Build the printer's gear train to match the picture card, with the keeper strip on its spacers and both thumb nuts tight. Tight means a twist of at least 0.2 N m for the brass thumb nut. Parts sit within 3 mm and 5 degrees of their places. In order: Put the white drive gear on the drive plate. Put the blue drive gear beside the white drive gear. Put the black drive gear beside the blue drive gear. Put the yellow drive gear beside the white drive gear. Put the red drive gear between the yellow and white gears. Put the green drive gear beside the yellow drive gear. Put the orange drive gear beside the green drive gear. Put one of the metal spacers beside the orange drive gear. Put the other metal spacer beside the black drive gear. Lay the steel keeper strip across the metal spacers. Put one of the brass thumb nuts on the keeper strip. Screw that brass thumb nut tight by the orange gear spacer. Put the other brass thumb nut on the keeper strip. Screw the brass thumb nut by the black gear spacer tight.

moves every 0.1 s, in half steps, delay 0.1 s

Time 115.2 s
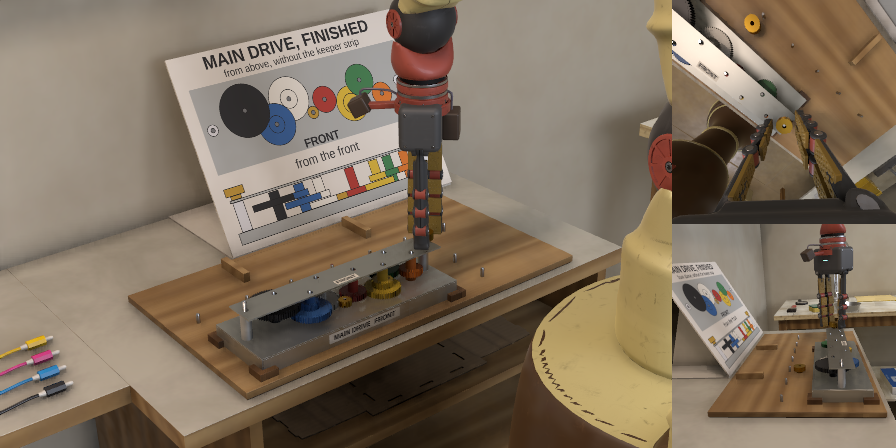C526 R524664578501600500506500600037e552512520

R501496497499378498500
R501496497501378497500
R501496497500378500500
R501498497500378500500
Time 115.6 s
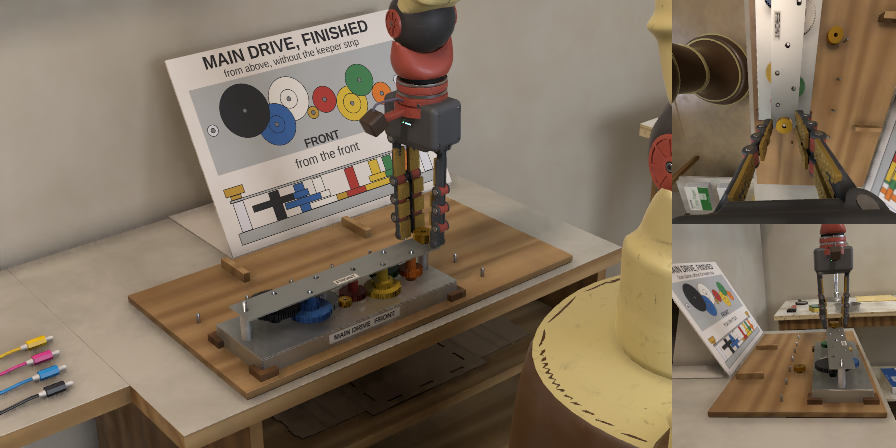C526 R524664578501600500427501568037e552512520

R502496499499376498500
R501496497499376498500
R499496498500378500500
R501498497500378500500
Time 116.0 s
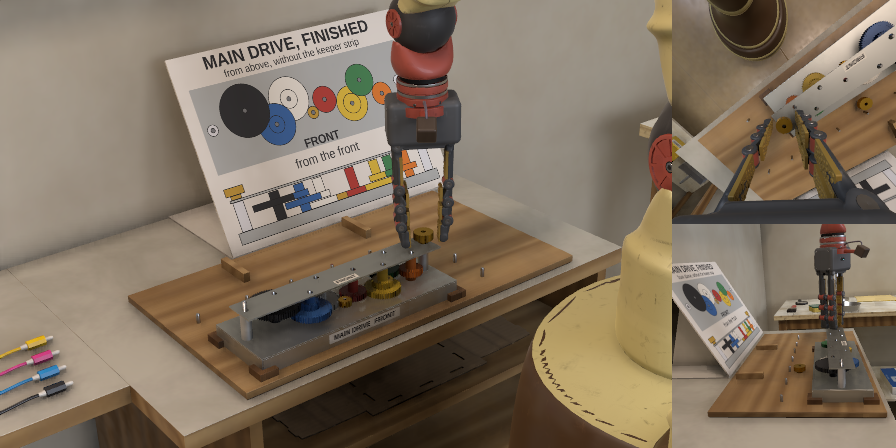C526 R524664578501600500401501486037e552511520

R501496497500378500500
R501496497499378498500
R501496497501378497500
R501498497500378500500
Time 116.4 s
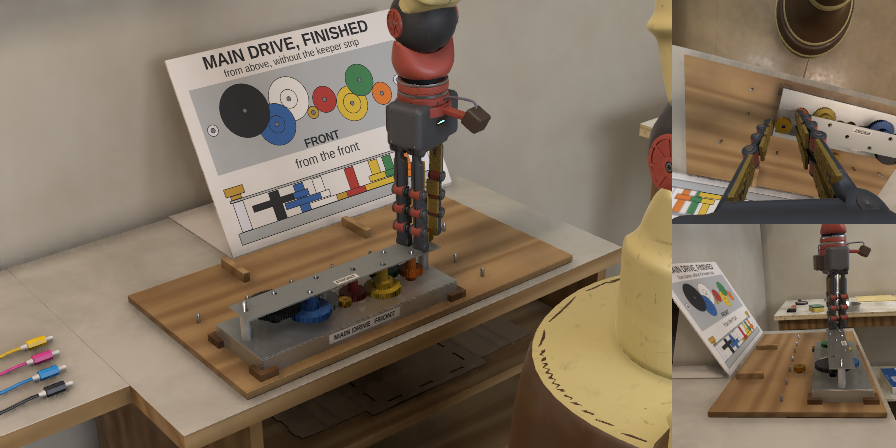C526 R524664578501600500448500415037e552511520

R501498497500378500500
R502496499500378500500
R501496497500376500500
R501496497499376498500
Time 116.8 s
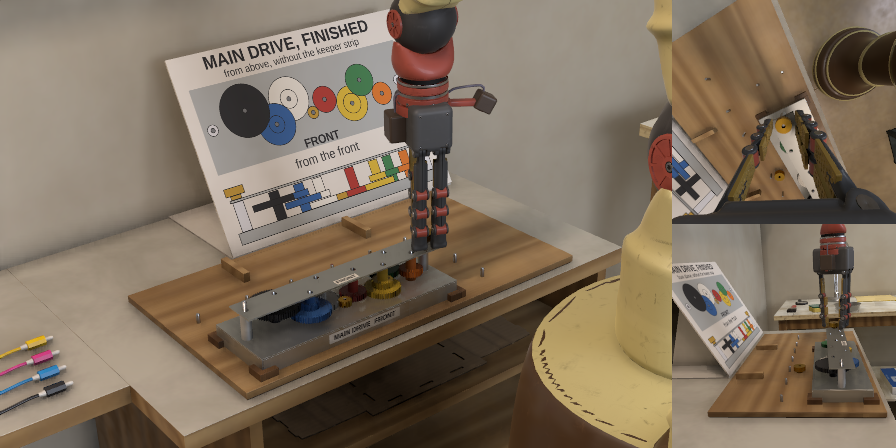C526 R524664578500600500533500405037e552512520

R501496497501378497500
R499496498500378500500
R501496497500378500500
R501496497500386500464
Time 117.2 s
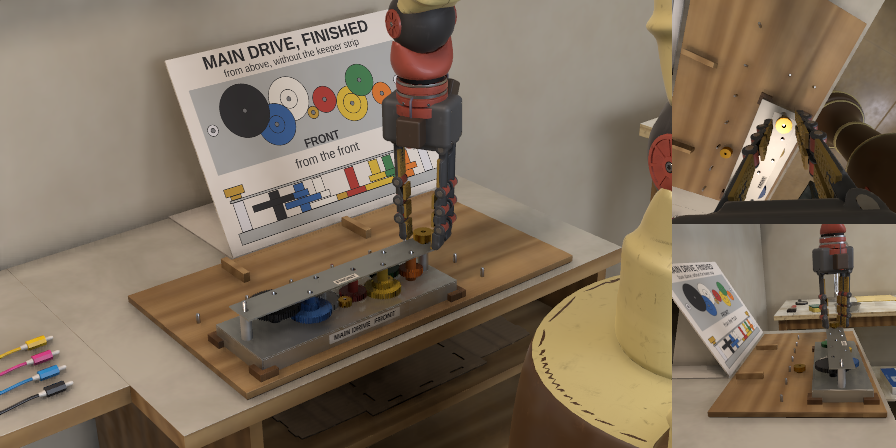C526 R524664578501600500594499466037e552511520

R501496497500426500500
hold
R501498497500496500500
hold
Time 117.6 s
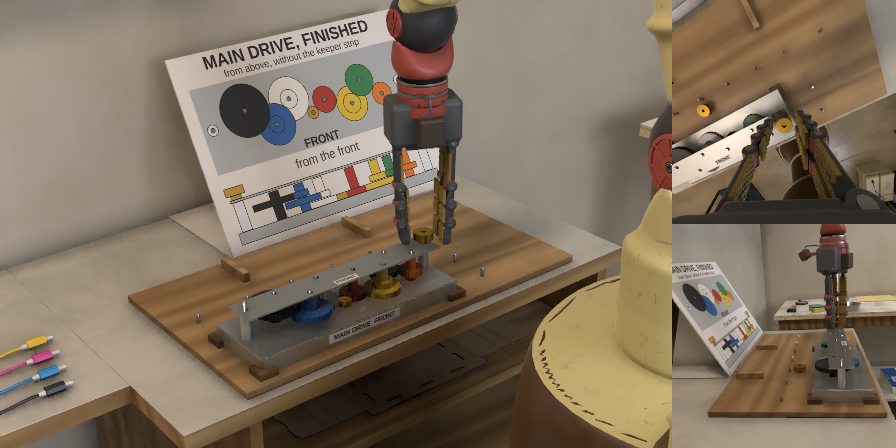C526 R524664578501600500598499520036e552511520

hold
hold
hold
R501496497500508500500
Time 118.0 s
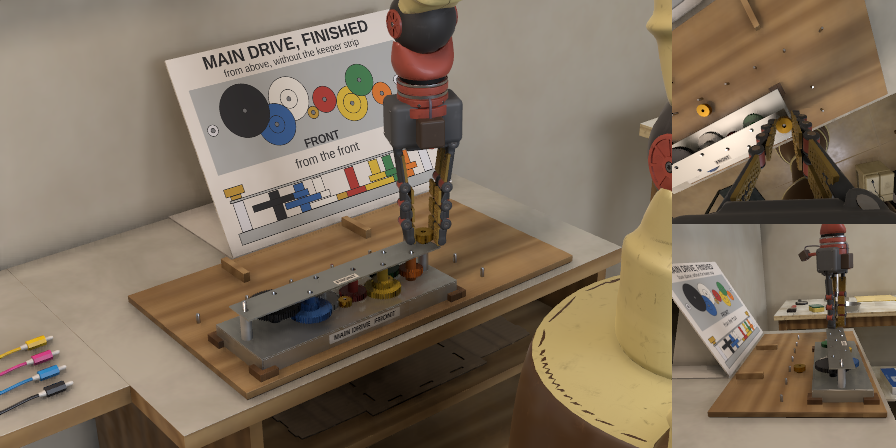C526 R524664578501600500598499519024e552512520

R501496497500548500500
R501496497501594502500
R501496497503618501500
R501496497501622502500
